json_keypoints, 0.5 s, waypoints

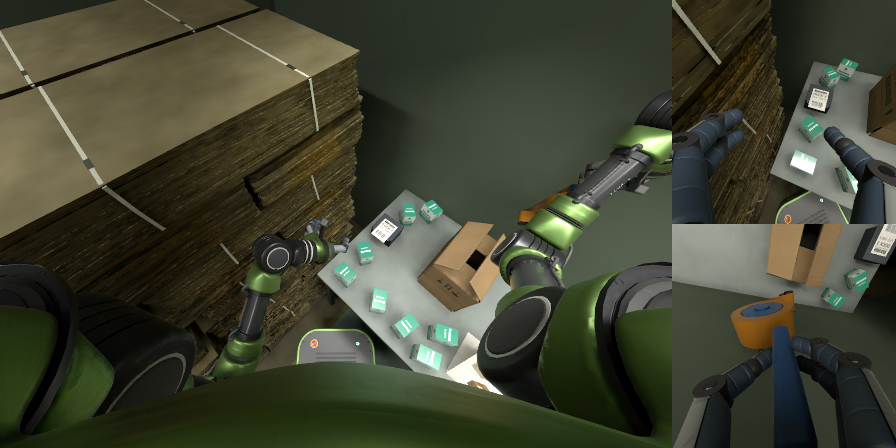R 491 -692 571, 24 -7 -97, 46 89 5, 16, tips 0 -17 144, 12 16 146, -12 17 146. L 422 15 425, 71 -28 -64, -45 -89 -10, 85, tips 0 51 146, 12 -50 147, -12 -50 147. Base. Head 0 60. Camera 100 -4 1041, 50 0 -87, 0 -100 0
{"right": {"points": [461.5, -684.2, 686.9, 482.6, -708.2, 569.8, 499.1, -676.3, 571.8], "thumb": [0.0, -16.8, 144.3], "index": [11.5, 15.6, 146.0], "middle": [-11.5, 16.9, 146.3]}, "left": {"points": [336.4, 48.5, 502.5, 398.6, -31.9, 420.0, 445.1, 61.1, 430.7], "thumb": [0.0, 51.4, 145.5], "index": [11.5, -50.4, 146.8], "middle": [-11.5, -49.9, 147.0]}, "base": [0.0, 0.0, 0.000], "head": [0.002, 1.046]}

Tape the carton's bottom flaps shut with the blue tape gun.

{"right": {"points": [433.9, -725.0, 693.3, 462.8, -739.1, 577.2, 473.5, -721.2, 579.6], "thumb": [0.0, 5.0, 134.0], "index": [11.5, -3.4, 137.0], "middle": [-11.5, 1.0, 139.8]}, "left": {"points": [336.6, 49.4, 502.4, 398.7, -31.2, 419.9, 445.4, 62.2, 430.5], "thumb": [0.0, 51.7, 145.5], "index": [11.5, -51.0, 146.8], "middle": [-11.5, -50.3, 147.0]}}
